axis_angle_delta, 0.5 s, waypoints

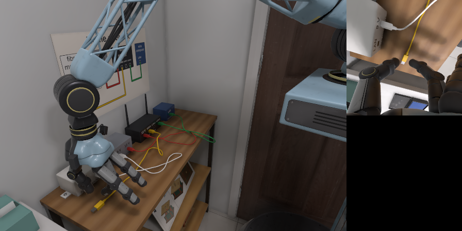R 508 583 64, 2 2 -100, -84 -55 -2, 22, tips 0 -24 176, 30 125 157, 0 22 178, -30 125 157. Camera 54 731 483, 63 -65 -43, -72 -69 -2

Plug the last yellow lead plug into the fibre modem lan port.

position: -0.6 -0.2 -4.2; rotation: 0.00 0.01 -1.00 5.6; gripper: 2.2; thumb: 0.0 -0.1 0.0; index: 0.0 0.0 0.0; middle: 0.0 0.0 0.0; ring: 0.0 0.0 0.0
